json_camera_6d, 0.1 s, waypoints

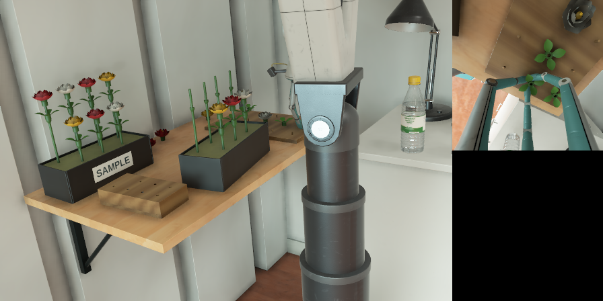R 232 -79 1503, 10 93 35, 61 -33 72, 11, tips 0 -5 200, 11 6 200, -15 8 200. Base. Camera 498, -10 -93 -35
{"arm": {"position": [0.232, -0.079, 1.503], "rotation": [-0.788, -0.140, 0.600, 0.608, -0.333, 0.721], "gripper": 0.011, "thumb": [0.000, -0.005, 0.200], "index": [0.011, 0.006, 0.200], "middle": [-0.015, 0.008, 0.200]}, "base": [0.000, 0.000, 0.000]}

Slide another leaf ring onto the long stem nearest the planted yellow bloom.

{"arm": {"position": [0.232, -0.079, 1.503], "rotation": [-0.780, -0.144, 0.609, 0.618, -0.333, 0.713], "gripper": 0.000, "thumb": [0.000, -0.003, 0.199], "index": [0.004, 0.003, 0.198], "middle": [-0.010, 0.005, 0.199]}, "base": [0.000, 0.000, 0.000]}
